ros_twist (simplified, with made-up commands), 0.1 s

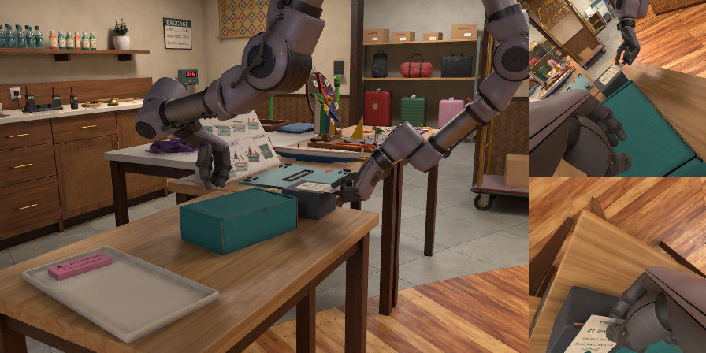R 310 -208 76, 97 9 -21, -23 40 -89, 0, tips 15 37 124, 21 52 126, 5 44 74, -11 40 67, -27 37 60. L 446 123 146, 0 -1 -100, 15 99 -1, 16, tips 15 -31 124, 22 -62 125, 5 -62 125, -12 -63 122, -32 -64 109. Base. Camera -304 938 406, 58 -78 -22, -81 -59 -2

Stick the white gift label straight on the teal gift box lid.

right_twist: {linear: {x: 0.000, y: 0.000, z: 0.000}, angular: {x: 0.00, y: 0.00, z: 0.00}}
right_gripper: {position: 0.000}
right_thumb: {thumb_x: -0.005, thumb_y: 0.022, thumb_z: 0.000}
right_index: {index_x: 0.000, index_y: 0.000, index_z: 0.000}
right_middle: {middle_x: 0.000, middle_y: 0.000, middle_z: 0.000}
right_ring: {ring_x: 0.000, ring_y: 0.000, ring_z: 0.000}
right_little: {little_x: 0.000, little_y: 0.000, little_z: 0.000}
left_twist: {linear: {x: 0.000, y: 0.000, z: 0.000}, angular: {x: 0.00, y: 0.00, z: 0.00}}
left_gripper: {position: 0.016}
left_thumb: {thumb_x: 0.000, thumb_y: 0.000, thumb_z: 0.000}
left_index: {index_x: 0.000, index_y: 0.000, index_z: 0.000}
left_middle: {middle_x: 0.000, middle_y: 0.000, middle_z: 0.000}
left_ring: {ring_x: 0.000, ring_y: 0.000, ring_z: 0.000}
left_little: {little_x: 0.000, little_y: 0.000, little_z: 0.000}
cmd_vel: {linear: {x: 0.000, y: 0.000}, angular: {z: 0.00}}
